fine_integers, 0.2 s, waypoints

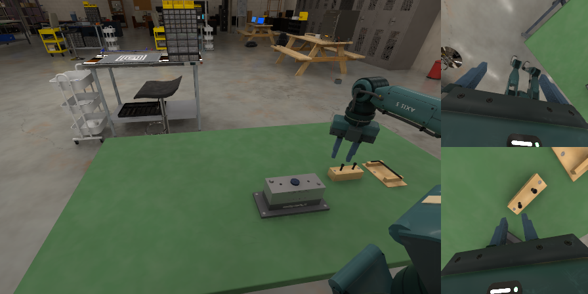R 353 -635 975, 1 1 -100, -85 -53 -1, 30. L 386 285 1198, -1 0 -100, 20 -98 0, 110. Base. Head -31 34. Camera 105 -46 1358, 71 -43 -56, -52 -86 0
35307,-63533,97526,-27413,15115,-59,3016,38552,28507,119832,31224,3187,-150,11000,0,0,0,-5427,5963

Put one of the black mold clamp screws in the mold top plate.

35405,-65695,96926,-28282,13639,-44,3016,38551,28416,119814,31253,3059,-155,11000,-10,-46,-8,-5578,5925
